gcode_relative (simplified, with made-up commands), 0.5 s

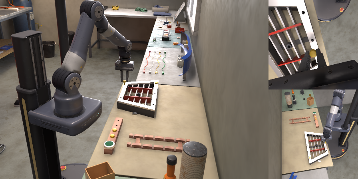R 171 422 901, 0 -1 -100, -96 -28 0, 20. Camera 864 -978 1579, -37 82 -43, 91 42 2

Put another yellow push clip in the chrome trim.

G91 G1 X-21.2 Y57.6 Z-16.5 A0.0 B0.0 C0.0 S0.0
